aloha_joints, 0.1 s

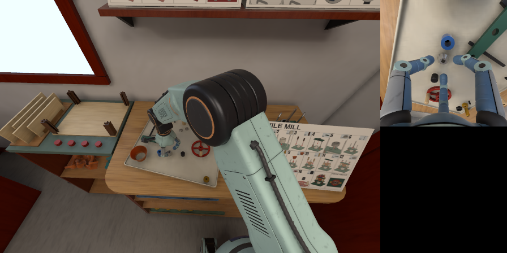R joints -38 42 91 -5 42 53, 425 344 52, 1 0 -100, 98 -18 1, 44, tips 0 -30 146, 26 15 146, -26 15 146. Torso joints 304. Base. Camera 46 214 701, 63 3 -77, 5 -100 0
[-0.667, 0.730, 1.595, -0.095, 0.733, 0.921, 0.31, 0.000, -0.030, 0.146, 0.026, 0.015, 0.146, -0.026, 0.015, 0.146, 0.304, 0.000, 0.000, 0.000]

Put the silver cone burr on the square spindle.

[-0.665, 0.736, 1.597, -0.095, 0.725, 0.923, 0.31, 0.000, -0.030, 0.146, 0.027, 0.015, 0.147, -0.026, 0.015, 0.146, 0.304, 0.000, 0.000, 0.000]
